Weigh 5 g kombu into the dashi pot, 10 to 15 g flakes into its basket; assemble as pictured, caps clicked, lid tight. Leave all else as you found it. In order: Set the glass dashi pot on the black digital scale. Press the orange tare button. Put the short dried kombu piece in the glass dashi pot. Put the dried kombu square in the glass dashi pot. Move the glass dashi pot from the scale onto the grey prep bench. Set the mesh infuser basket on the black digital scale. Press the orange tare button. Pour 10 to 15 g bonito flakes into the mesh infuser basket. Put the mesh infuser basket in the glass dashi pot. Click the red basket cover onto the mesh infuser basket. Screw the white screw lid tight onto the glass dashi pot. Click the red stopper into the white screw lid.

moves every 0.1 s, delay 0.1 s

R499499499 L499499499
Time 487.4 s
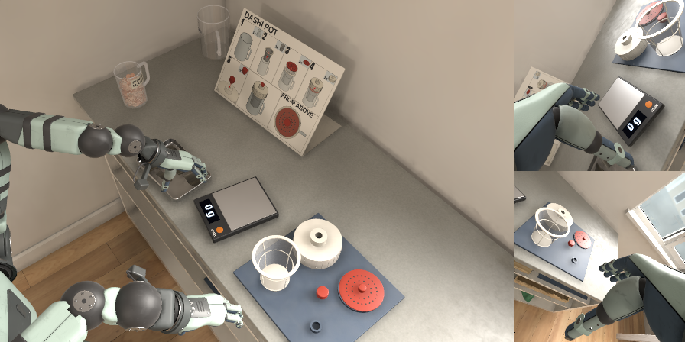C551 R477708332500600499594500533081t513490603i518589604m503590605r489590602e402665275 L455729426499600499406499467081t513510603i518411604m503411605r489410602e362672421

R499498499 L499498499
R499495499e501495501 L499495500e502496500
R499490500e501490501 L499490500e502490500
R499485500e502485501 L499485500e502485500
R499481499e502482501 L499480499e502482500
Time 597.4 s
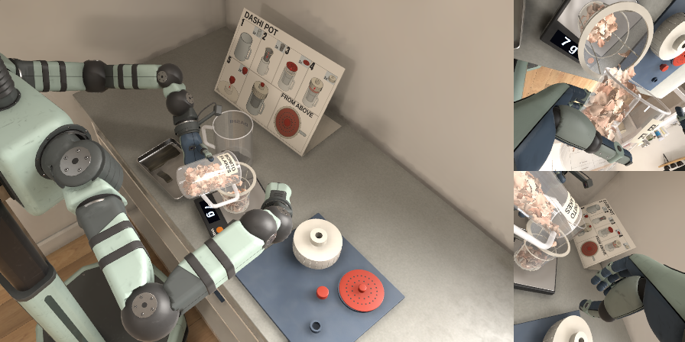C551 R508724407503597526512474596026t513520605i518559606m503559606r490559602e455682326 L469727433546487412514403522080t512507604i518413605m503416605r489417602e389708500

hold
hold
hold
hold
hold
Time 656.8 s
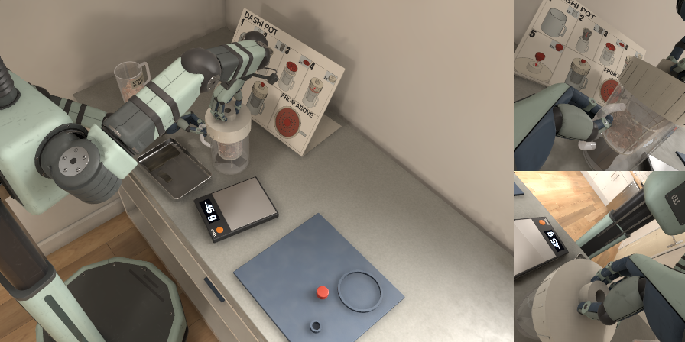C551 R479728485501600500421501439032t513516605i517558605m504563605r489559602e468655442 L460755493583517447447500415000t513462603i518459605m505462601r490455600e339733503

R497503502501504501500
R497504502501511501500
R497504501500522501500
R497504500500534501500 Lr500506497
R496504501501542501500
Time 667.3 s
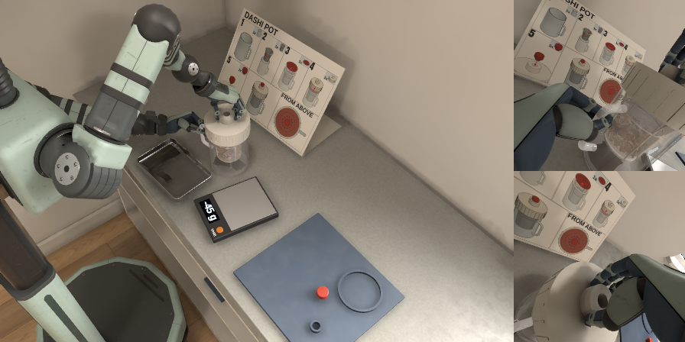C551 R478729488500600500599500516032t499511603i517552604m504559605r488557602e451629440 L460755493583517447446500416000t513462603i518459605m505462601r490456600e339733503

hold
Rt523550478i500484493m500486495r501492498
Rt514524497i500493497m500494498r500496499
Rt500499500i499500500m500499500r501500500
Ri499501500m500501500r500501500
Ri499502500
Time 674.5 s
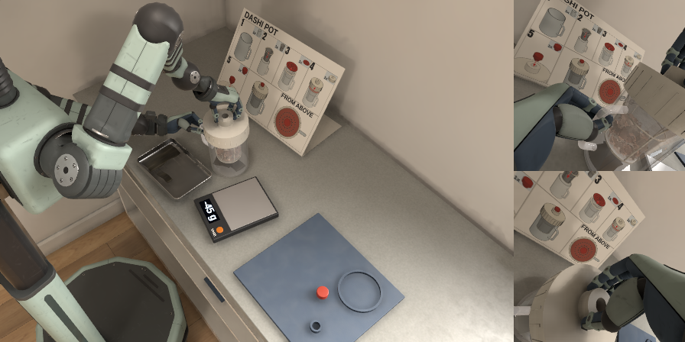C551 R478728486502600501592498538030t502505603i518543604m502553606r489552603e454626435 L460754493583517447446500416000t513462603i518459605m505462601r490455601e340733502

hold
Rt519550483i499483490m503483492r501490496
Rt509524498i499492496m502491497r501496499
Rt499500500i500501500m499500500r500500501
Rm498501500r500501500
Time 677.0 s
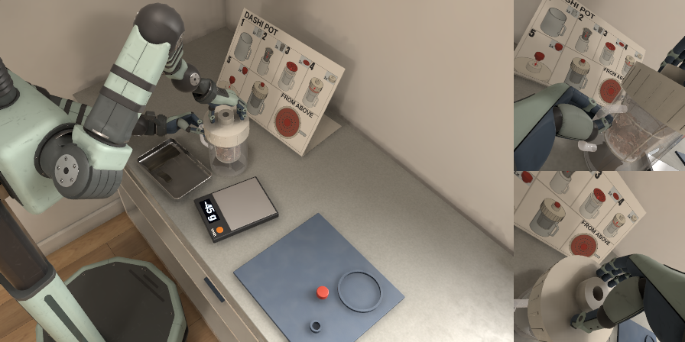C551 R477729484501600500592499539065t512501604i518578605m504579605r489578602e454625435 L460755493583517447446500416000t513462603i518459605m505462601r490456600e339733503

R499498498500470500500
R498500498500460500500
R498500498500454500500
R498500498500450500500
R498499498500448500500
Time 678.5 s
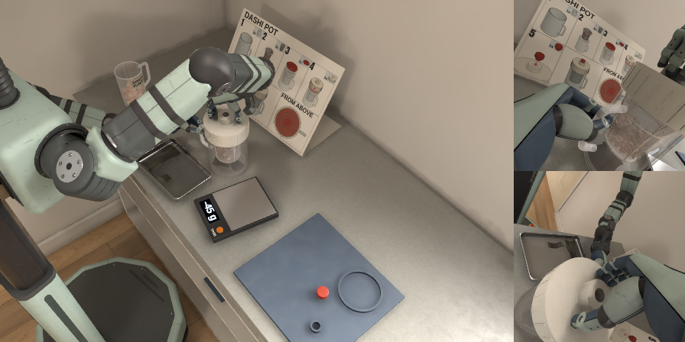C551 R476728482500600501403500523065t512501604i518578605m504578605r489578602e477640423 L460755493583517447446500416000t513462603i518460605m505462601r490456600e339733503

R499499498500486500500
hold
R499500499500499500500
hold
hold
hold
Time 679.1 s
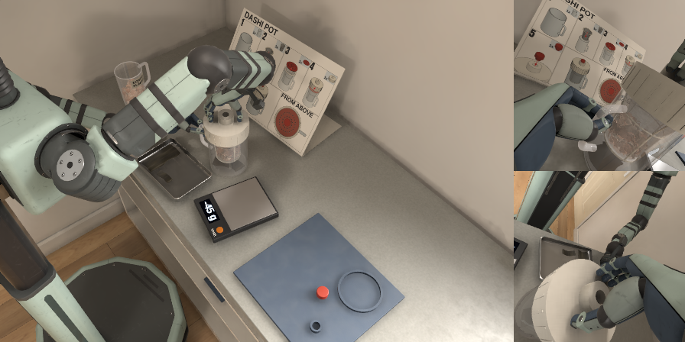C551 R476728481500600500400500504065t512501604i518578605m504578605r489578602e475643428 L460755493583517447446500416000t513462603i518460605m505462601r490456600e339733503

R499500502t500502500i500497500m500498500r500499500
R499500504t500505500i500494500m500495500r500496500
R499501504t500505500i500494500m500495500
R499501502t500505500i500494500m500495500r500496500
Rt500505500i500494500m500495500r500496500
R499500499t500505500i500494500m500495500r500496500
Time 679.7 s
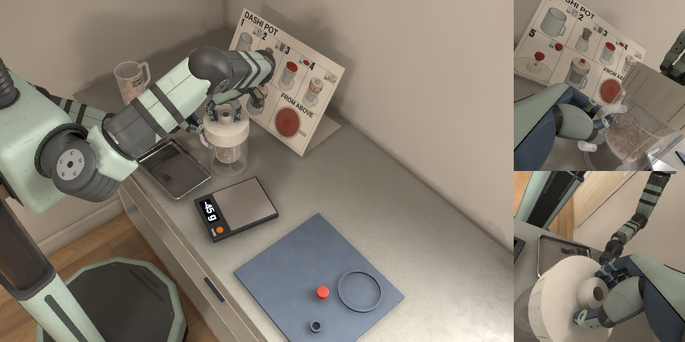C551 R476729483500600500400500504054t512506604i518572605m504573605r490575602e475644429 L460755493583517447446500416000t513462603i518460605m505462601r490456600e339733503

R499501499t500505500i500495500m500495500r500495500
Rt500504500i500495500m500495500r500495500
R499502499500503500500t500504500i500495500m500495500r500495500
R499504499500506500500t500504500i500495500m500495500r500495500
R499504499500511500500m500496500r500495500
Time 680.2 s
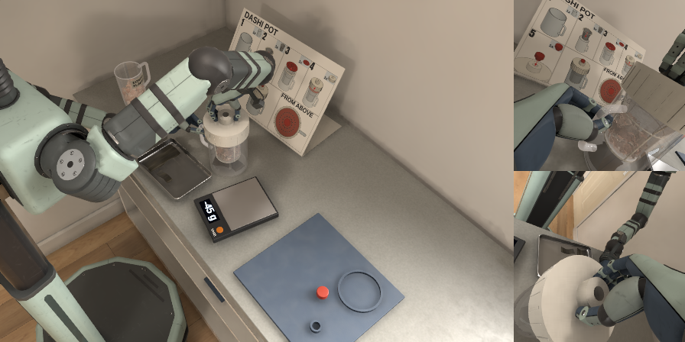C551 R476729483500600500400500506042t512511604i518565605m504565605r490567602e475644429 L460755493583517447447500416000t513462603i518460605m505462601r490456600e339733503

R499504500499516500500t501500500i500495500m499500500r500495500
R499504500500519500500m500501500r500494500
R500504500500520500500t504510499m500498499r500495500
R500504500500520500500t505530493i498488497m500492498
R500504501500519500500t508546482i498478493m500485496e506498487
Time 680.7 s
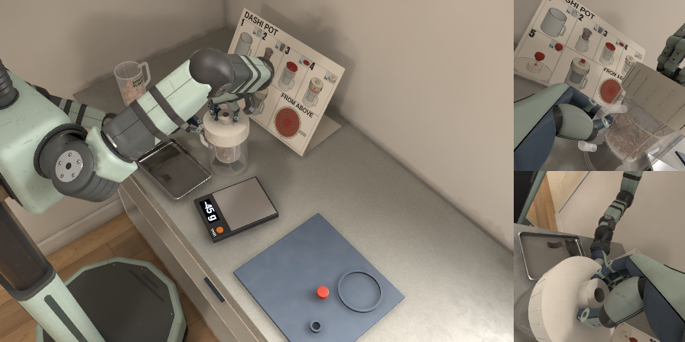C551 R476729483500600500405500532039t510510604i519560605m504564605r490559602e477641424 L460755493583517447446500416000t513462603i518459605m505462601r490456600e339733503

R500504502500517499500t510548478i497475491m500483495e505498488
R500504502500515499500t512548477i497473489m500481494r500491497
R500504502500510499500t514548477
Rt518548477i498474490m501480494
R502504501500503499500t520549476
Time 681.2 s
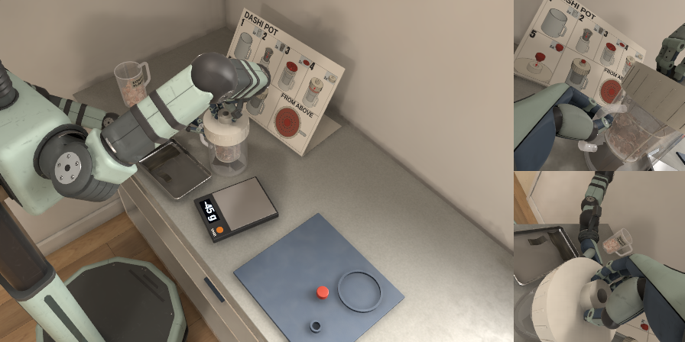C551 R475729483499600500416500554034t501514603i519558604m503563605r489558602e479639418 L460755494583517448447500415000t513462603i518459605m505462601r490456600e339733503

hold
R502504501500503499500t521550475i499476491m501482495
R502504502500507499500
R502504502500511499500
R502504501500512499500t520550474i498474489m499482494r501494499
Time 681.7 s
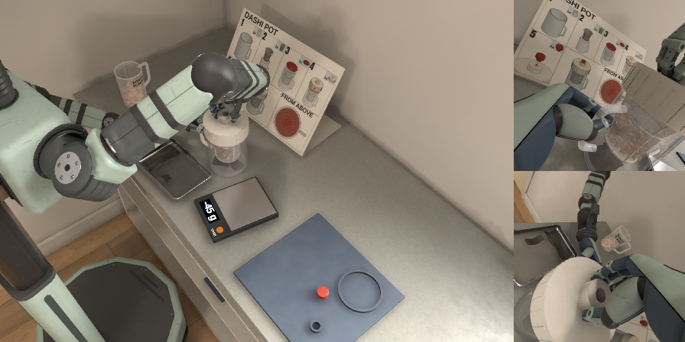C551 R475729483499600500419499558034t503513604i520559605m505563605r489556602e479639417 L460755494583517448447500415000t513462603i518459605m505462601r490456600e339733503

R502504501500511499500
R502504501500508499500
Ri502476491r501492498
hold
hold
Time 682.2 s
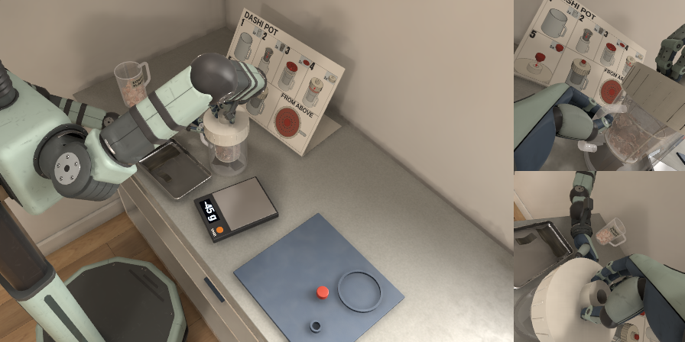C551 R475729483500600500424500566033t508514604i521557605m504562605r489556602e479637415 L460755494583517447447500415000t513462603i518459605m505462601r490456600e339733503

Rt514542483i493480492m500486496r501495498 Lt507472483i497525484m499505497r500504498
R501502500t504515498i494495499m499495499r500498500 Lt503490496i499509496m500502499r500501499
Rt499499500i498501500m499500500r500501500 Lt500501500i500501500m500499500r500499500
R502500500i501500500m500501500r500501500 Li499500499
R501496500t501500500i501501500r500501500 Lt499501500m500499500
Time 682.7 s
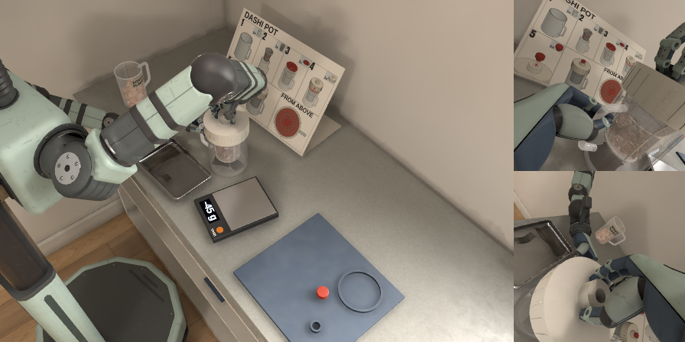C551 R475729483500600500425500566036t507511604i522558605m504563605r488557602e479637415 L460755494583517447446500416000t514463603i519456606m505461601r490455601e339733503

R501490500t501500500i500501500m500501500r500502500 Lt499501500i499501499m500498500r500499500
R501478498500502500500t501498500i500503500m500502500r500503500 Lt499503500i500499499m500496500r500497500
R503469492500502500500t502495499i499507500m500507500r500508500 Lt499508501i500493500m501491502r500492501
R512467476500504500500t503494500i496511500m500511500r501512500 Lt499513501i500489500m501487503r500489501
R521472459500507500500t503494500i496512500m500511500r501513500 Lt499515501i500487500m499483503r500488501
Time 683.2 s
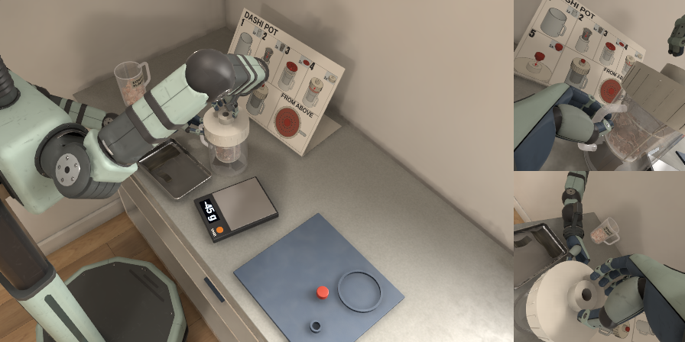C551 R477720481500600500427500569046t509508604i522564605m504569605r488563603e477633411 L460755493583517447446500416002t513468603i518452605m505455602r490449601e339733503

R527479449500509500500t503496500i497509500m500508500r501510500 Lt500515501i500487500m499484502r500488501
R530487446500509501500t502498500i498504500m500503500 L498499499t500512501i500489500m498486502r500488501
R530495446500509500500i499501500m499500500 L491498505m499492501r500493500
R530502446499509500500m500498500 L482496511r500497500
R529509447499509500500m500497500 L474489516r500501500e475490511
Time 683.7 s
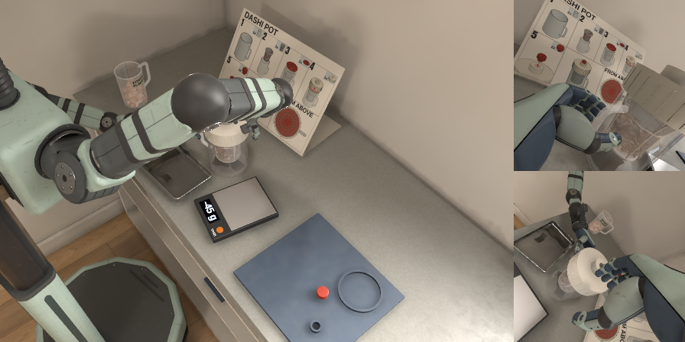C551 R493712454500600501440500580060t512504604i518575605m503578605r490575603e476626388 L457754494583518447447500415038t513486605i518435605m504435605r490433602e337732503

R529515448499509500500 L468483519e469486513
R528520448500508500500 L467477520e468481515
R528524449500508500500 L470473519e470478515
R527527450499509500500 L476476514e476480512
R527529452499510500500 L483482510e483485508
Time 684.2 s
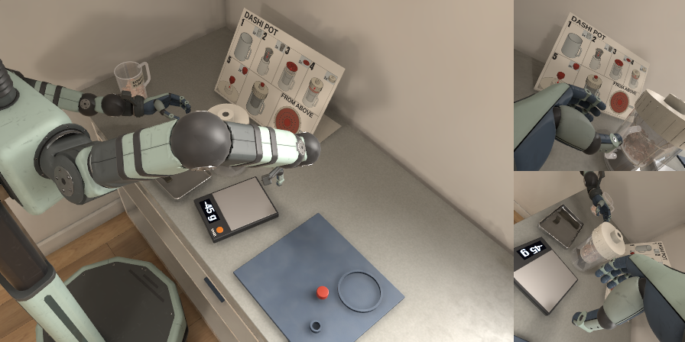C551 R509722427500600501453499589059t512503604i518575605m504575605r490575603e477631372 L442744504583518448447500415040t513487605i518435605m504434605r490434602e322724510

R527531452499509499500 L490491505e492492504
R526533452499509499500 Le498498501
R526533453500509500500 L499499500
R525533454500509500500
R525533453500509499500
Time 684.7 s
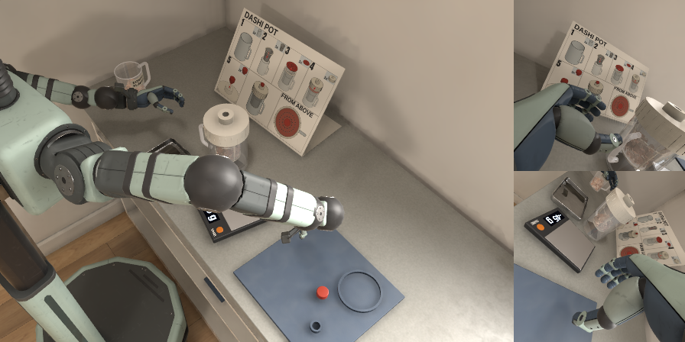C551 R524739401500600500469499595059t512503604i518575605m504575605r490575603e481644362 L439740506583517447446500416040t513487605i518435605m504434605r490434602e317720512

R525532455500509499500
R522529459499508500500
R520524463499507500500
R516519469499506499500
R512513475500505499500
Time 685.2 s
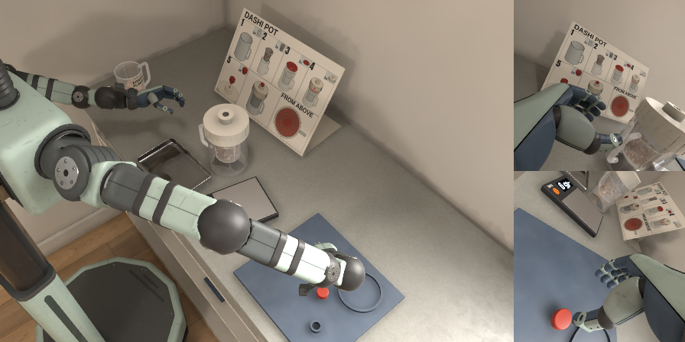C551 R537755379499600500483500599059t512503604i518575605m504575605r490575603e484665356 L439740506583517447446500416040t513487605i518435605m504434605r490434602e317720512

R507507484500504499500
hold
hold
hold
hold
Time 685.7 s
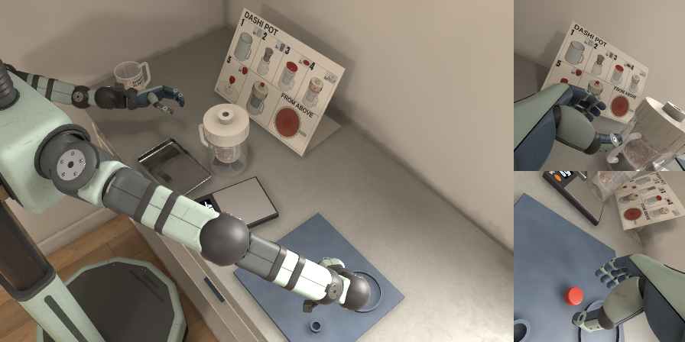C551 R540758374500600500488500599059t512503604i518575605m504575605r490575603e484673354 L439740506583517447446500416040t513487605i518435605m504434605r490434602e317720512

hold
hold
R498498501
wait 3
Rt500505500i499496500m500497500r500497500
Rt500507500i499494500m500495500r500496500
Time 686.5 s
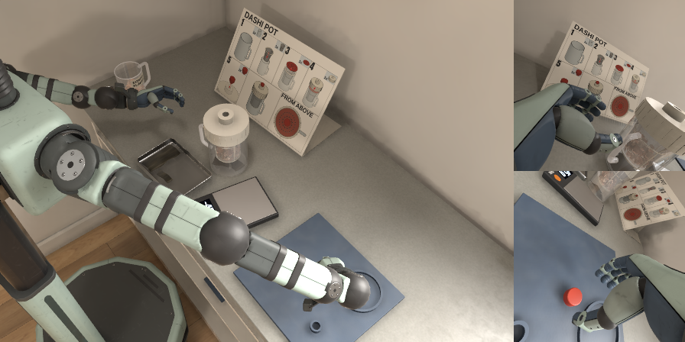C551 R540758375500600500487500599059t512503604i518575605m504575605r490575603e484673355 L439740506583517447446500416040t513487605i518435605m504434605r490434602e317720512

Ri500494500m500495500r500496500
Rt500505500i500495500m500495500r500496500
Rt500506500m500499500r500496500
Rt501519497i500490499m500495499
R498503501t500502500i500499500m500499500
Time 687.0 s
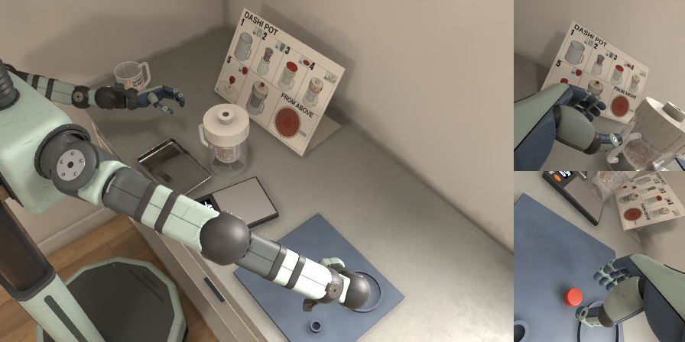C551 R540758375500600500487500599044t512512604i518567605m504569605r490569603e484673355 L439740506583517447446500416040t513487605i518435605m504434605r490434602e317720512

R498511503t500495501i500502500m500499500
R498517503
R499520502 L499500500
R499520501499500499500
R498517500
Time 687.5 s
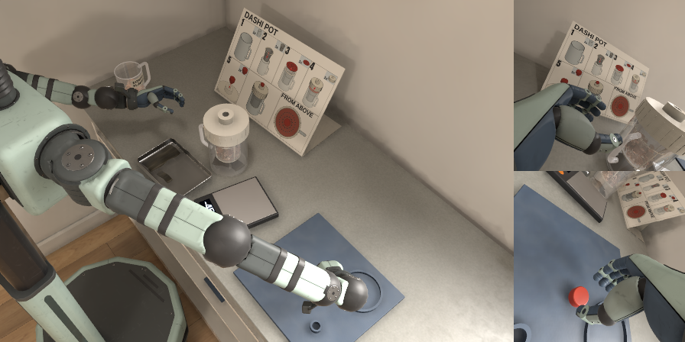C551 R540765376500600500487500599042t513512605i518567605m504567605r490568603e485679356 L439741506583517447446500416040t513487605i518435605m504434605r490434602e317720512

R499512501
R498507500
R498502500
hold
hold
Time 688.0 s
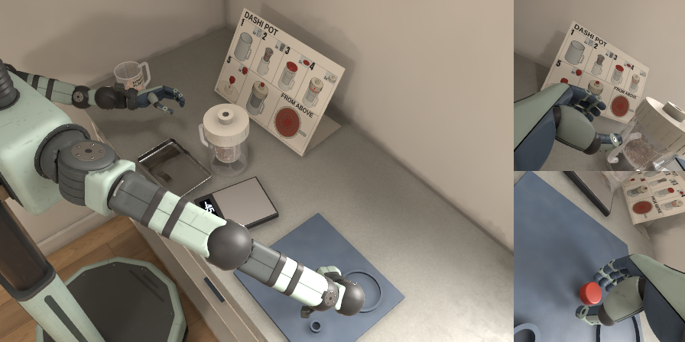C551 R539772376500600500487500599043t513512605i518567605m504567605r490568603e485685358 L439741506583517447446500416040t513487605i518435605m504434605r490434602e317720512

Rt500502500i500499500m500499500r500498500
Rt500505500i500495500m500495500r500495500
Rt500505500r500495500
Rt500505500i500495500m500495500r500494500
Rt500505500i500496500m500495500r500494499
Rt500505500i500496500m500495500r500494499
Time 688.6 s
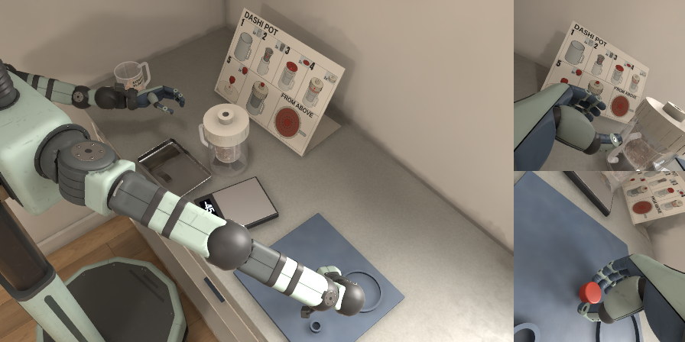C551 R539772376500600500487500599032t513517605i518561605m504562605r490561603e485685358 L439741506583517447446500416040t513487605i518435605m504434605r490434602e317720512

Rt500505500i500496500m500495500r500494500
Rt500505500i500496500m500495500
Rt500500499i500501500m500498500r500495500
Rt500507498i500498499r500498500
Rt501514496i500494498m500498498
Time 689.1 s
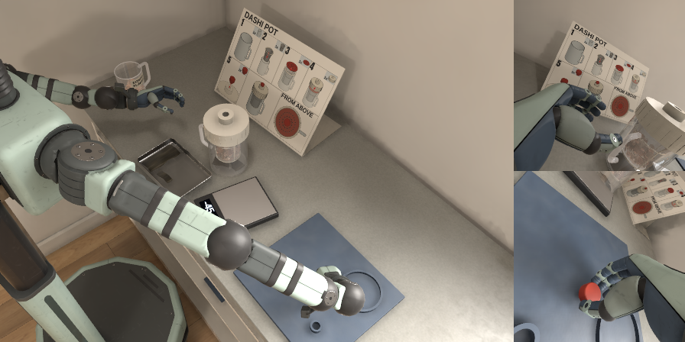C551 R539772376500600500487500599025t513520605i518559605m504557606r490553602e485685358 L439741506583517447446500416040t513487605i518435605m504434605r490434602e317720512

Rt501518495i500491498m500496498
Rm500495498
Ri499491498m500494498
hold
hold
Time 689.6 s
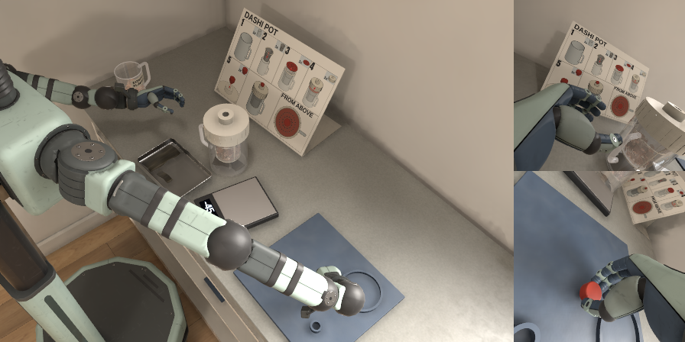C551 R539772376500600500487500599022t512523604i518558605m503558605r490553602e485685358 L439741506583517447446500416040t513487605i518435605m504434605r490434602e317720512

Rt502515496i500490498
hold
hold
hold
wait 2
R498497500
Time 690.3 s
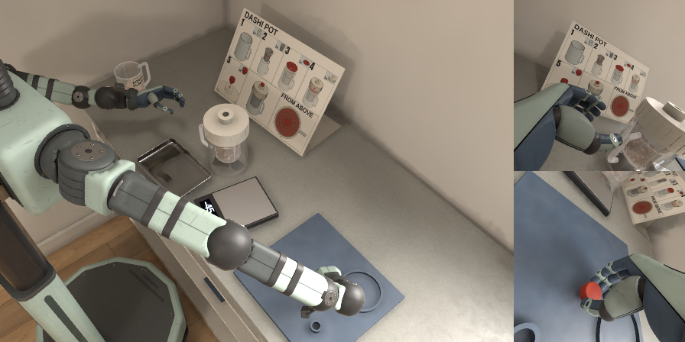C551 R539772376500600500487500599022t513523604i518558605m503558605r490553602e485685358 L439741506583517447446500416040t513487605i518435605m504434605r490434602e317720512

R498490500
R498482501
R495481506501499500500
R492484511501498501500
R491485513500498501500
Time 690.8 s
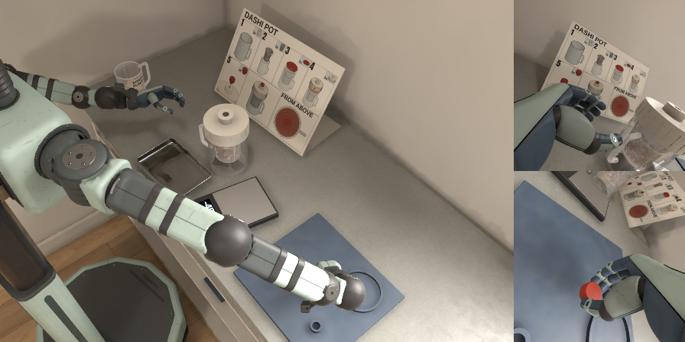C551 R539765378500600500486500599022t513523604i518558605m503558605r490553602e485679357 L439741506583517447446500416040t513487605i518435605m504434605r490434602e317720512

R491484514500498500500
R488481519500497500500e503474507
R484477527500495500500
R481474531500495500500
R477471537500495500500
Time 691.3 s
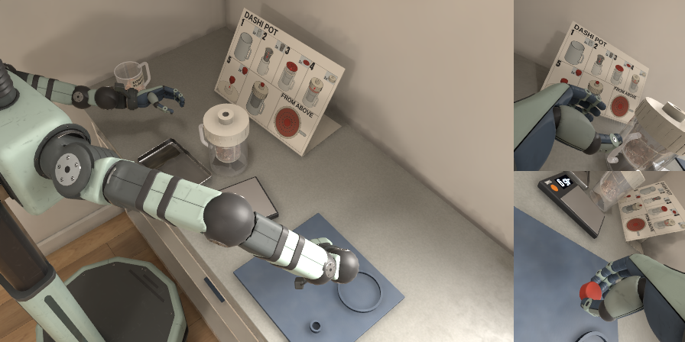C551 R533756388500600500480500598022t513523604i518558605m503558605r490553602e486665359 L439741506583517447446500416040t513487605i518435605m504434605r490434602e317720512

R474467542500493500500
R473464546500493500500
R473465548500493500500
R472466549500493501500
R472467548501492501500
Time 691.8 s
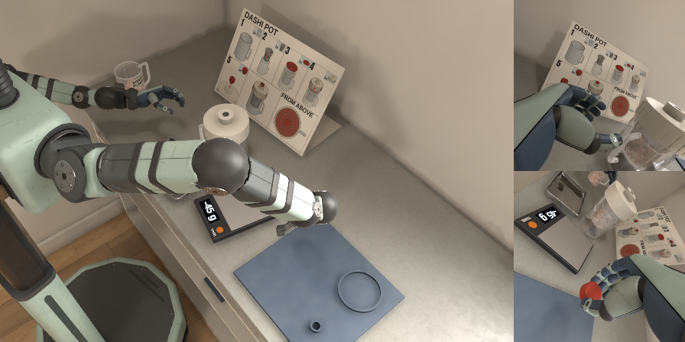C551 R520738412501600499469501595022t513523604i518558605m503558605r490553602e484643369 L439741506583517447446500416040t513487605i518435605m504434605r490434602e317720512

R472467549501492500500e490475519
R471469550500493500500
R470471551500493500500
R471473552500493500500
R470476553501493500500
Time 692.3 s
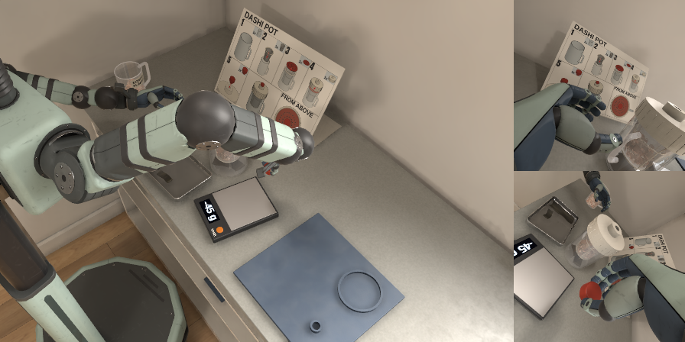C551 R505723438500600500457501590022t513523604i518558605m503558605r490553602e478629381 L439741506583517447446500416040t513487605i518435605m504434605r490434602e317720512

R470479553501493500500
R469483553500493500500
R469486554500493500500
R469492554501493500500
R471496551501493500500
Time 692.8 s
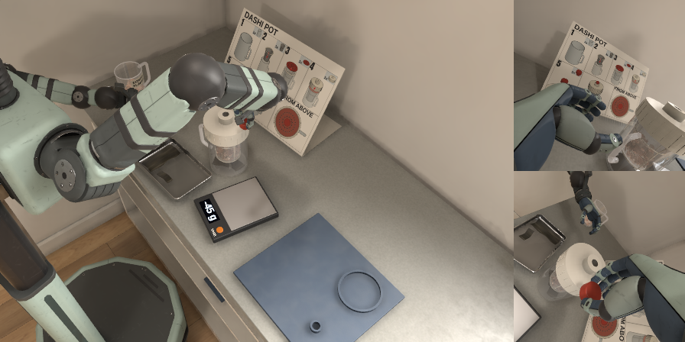C551 R489714467500600499445501584022t513523604i518558605m503558605r490553602e474624398 L439741506583517447447500416040t513487605i518435605m504434605r490434602e317720512

R477499540500495500500
R485501526500497500500
R492501512501498500500
Rt501514496i499490497
hold
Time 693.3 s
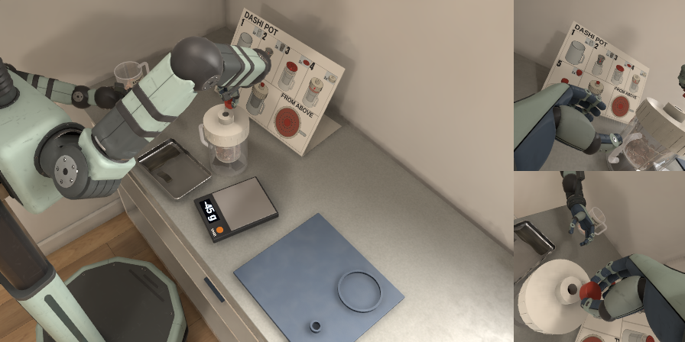C551 R480714484500600499439501579022t513523604i518558605m503558605r490553602e473627411 L439741506583517447446500416040t513487605i518435605m504434605r490434602e317720512

R500499499
hold
R495504500
R490510499
R489513499
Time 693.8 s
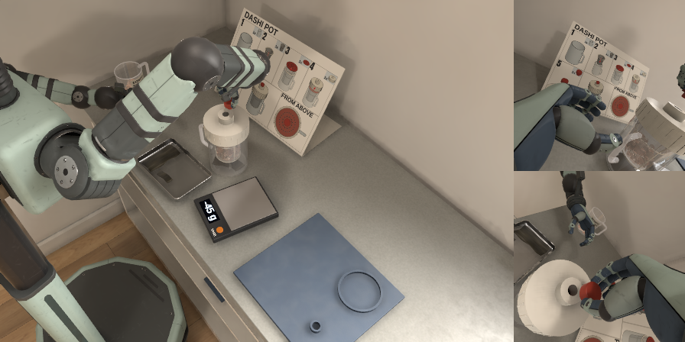C551 R479715484500600500439500579022t513523604i518558605m503557605r490553602e473627412 L439741506583517447446500416040t513487605i518435605m504434605r490434602e317720512

R492513499
R495511499
R498508499
R500506499
R500505499
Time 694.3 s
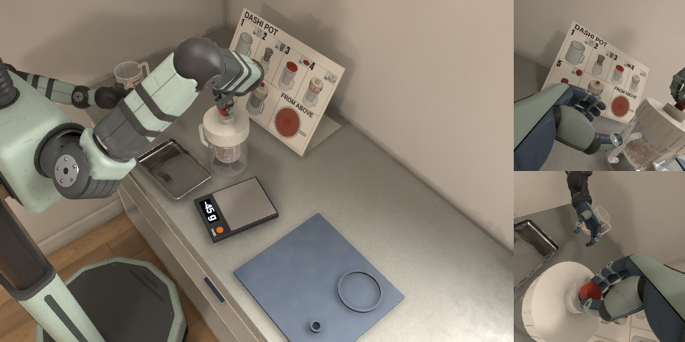C551 R477721484500600500439500579022t513523604i518558605m503557605r490553602e473629414 L439741506583517447446500416040t513487605i518435605m504434605r490434602e317720512

hold
hold
hold
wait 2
R500500499
R500500498
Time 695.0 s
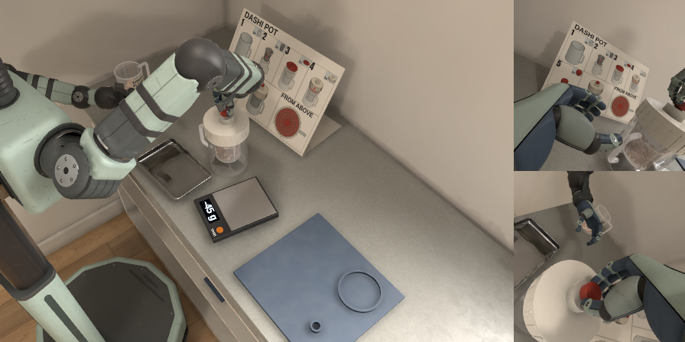C551 R477722484500600500439500579022t513523604i518558605m503557605r490553602e474629415 L439741506583517447446500416040t513487605i518435605m504434605r490434602e317720512

hold
hold
Rt501512497i499492498
Rt500505499i500497499m500498499
Rt500499500i501500500m500501500
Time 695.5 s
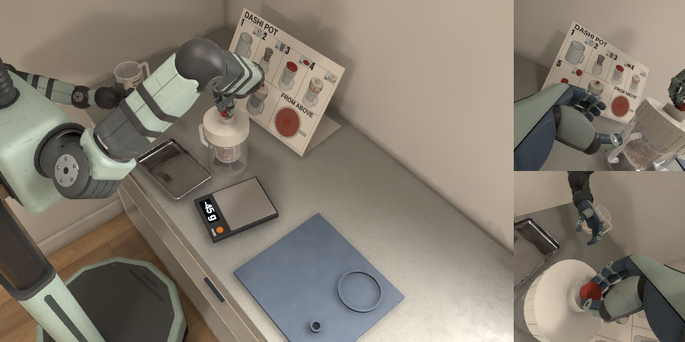C551 R477723483500600500439500579022t513523604i517558605m503557605r490553602e474629414 L439741506583517447446500416040t513487605i518435605m504434605r490434602e317720512

Ri500501500r500501500
Ri500501500m500501500r500502500
Rt500499500m500501500r500502500
Rt500498500i500502500m500502500r500503500
Rt500493500i500506500m500506500r500507500
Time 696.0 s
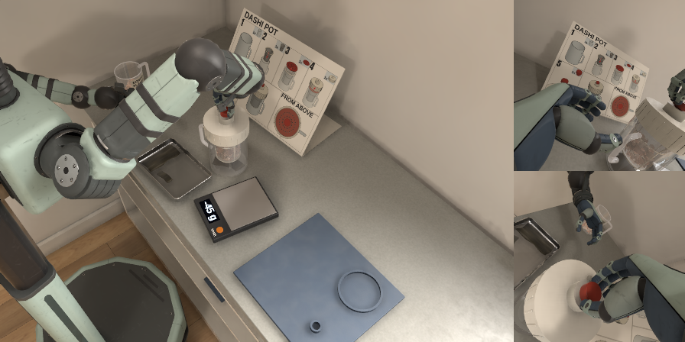C551 R477723483500600500439500579027t512521604i518560605m503559605r490555602e474629414 L439741506583517447446500416040t513487605i518435605m504434605r490434602e317720512

Rm500505500r500510500
Ri500503500
hold
Ri500499500
hold
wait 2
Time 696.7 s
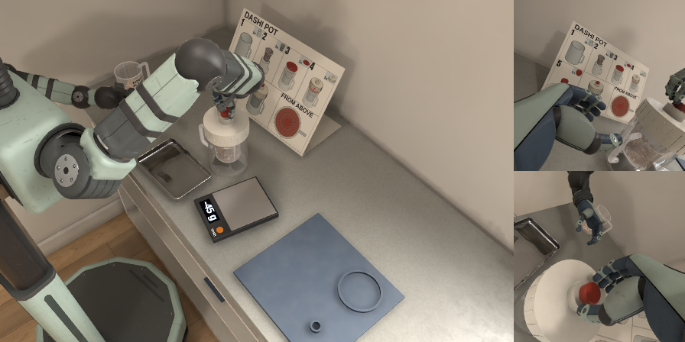C551 R477723483500600500439500579038t512514604i518565605m503565605r490565602e474629414 L439741506583517447446500416040t513487605i518435605m504434605r490434602e317720512

R500493499
R500485499
R503486493
R506493486
R508502486
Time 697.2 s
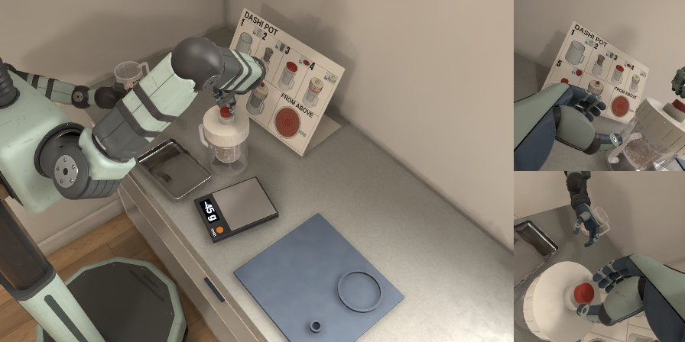C551 R478718482500600500439500579038t512514604i518565605m503565605r490565602e473627412 L439741506583517447446500416040t513487605i518435605m504434605r490434602e317720512

R506509491
R503512495e507509500
R500511498
R500512498
R500514498i500501501
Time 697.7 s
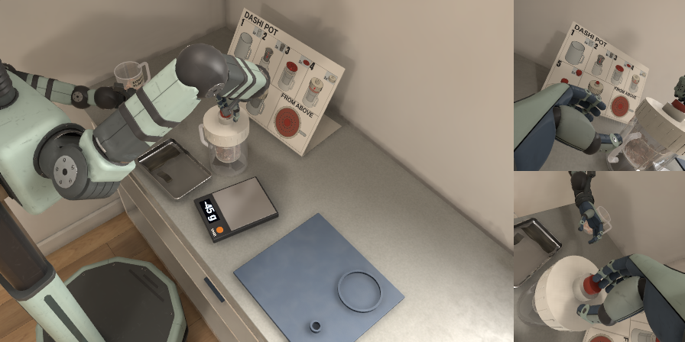C551 R480721479500600502439499579037t512514604i518563605m503563604r490565602e475629410 L439740506583517447446500416040t513487605i518435605m504434605r490434602e317720512

Ri500502501m500502502
R501511497
R501502497i500504502m500504502
R501489496
R498475494i500503501
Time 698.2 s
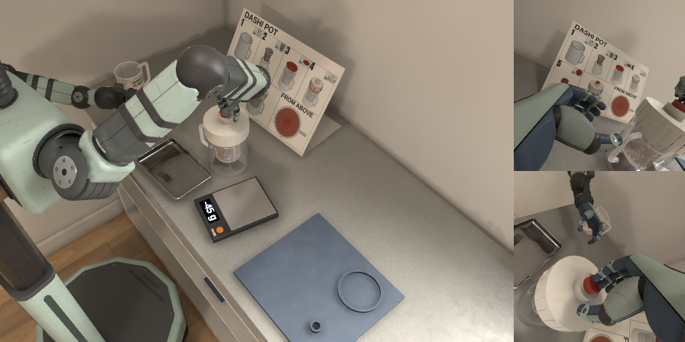C551 R480721479499600501439499579038t512514604i518565606m503565606r490565602e475629410 L439741506583517447446500416040t513487605i518435605m504434605r490434602e317720512

R494464489i500500499m501500500
R487467475i500499499m500499499
R482476462
R481481457i500499500
R482483458
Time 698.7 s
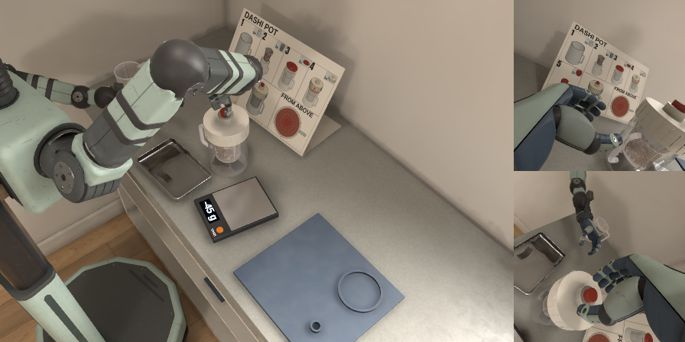C551 R475706467501600500439500579039t512514604i518565605m503565605r490565602e468618398 L439740506583517447446500416040t513487605i518435605m504434605r490434602e317720512

R485487465
R488490474
R493494486
hold
hold
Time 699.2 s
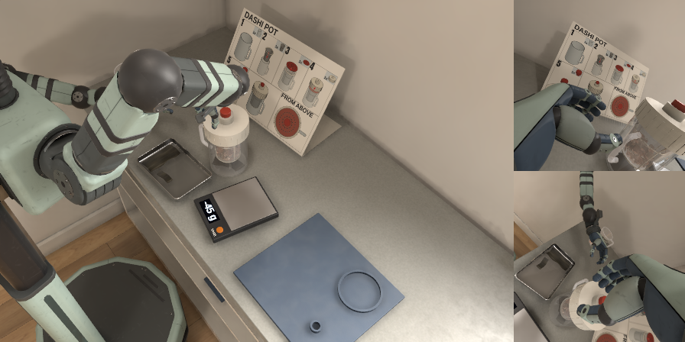C551 R469701453501600500439500580038t512514604i518565605m503565605r490565602e460611384 L439740506583517447446500416040t513487605i518435605m504434605r490434602e317720512

hold
hold
hold
hold
hold
